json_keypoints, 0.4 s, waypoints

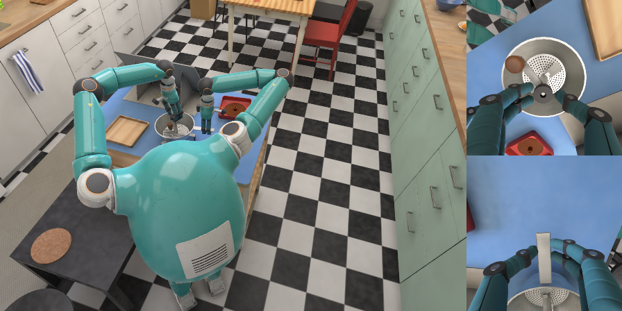R 330 -251 87, 1 1 -100, -81 58 -1, 17, tips 0 -18 145, 12 17 145, -12 17 146. L 423 -125 145, -1 -1 -100, 96 27 -1, 33, tips 0 26 145, 12 -25 147, -12 -24 146. Base. Camera -565 132 1031, 56 -33 -76, -47 -88 3
{"right": {"points": [328.9, -252.1, 206.7, 345.4, -262.1, 86.8, 315.1, -240.5, 86.6], "thumb": [0.0, -17.7, 145.1], "index": [11.5, 16.6, 144.9], "middle": [-11.5, 16.6, 146.1]}, "left": {"points": [423.9, -124.1, 264.6, 448.7, -117.7, 144.4, 397.5, -131.9, 144.8], "thumb": [0.0, 25.7, 145.2], "index": [11.5, -24.8, 146.8], "middle": [-11.5, -24.4, 146.4]}, "base": [0.0, 0.0, 0.000]}

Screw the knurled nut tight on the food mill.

{"right": {"points": [328.7, -251.9, 207.4, 339.2, -257.6, 87.4, 320.8, -244.6, 87.3], "thumb": [0.0, -6.0, 140.4], "index": [11.5, 6.8, 141.1], "middle": [-11.5, 9.1, 143.8]}, "left": {"points": [421.8, -122.8, 265.5, 429.6, -99.1, 145.3, 412.0, -148.3, 145.8], "thumb": [0.0, 23.7, 145.2], "index": [11.5, -22.3, 146.8], "middle": [-11.5, -22.4, 146.4]}, "base": [0.1, -0.4, 0.001]}
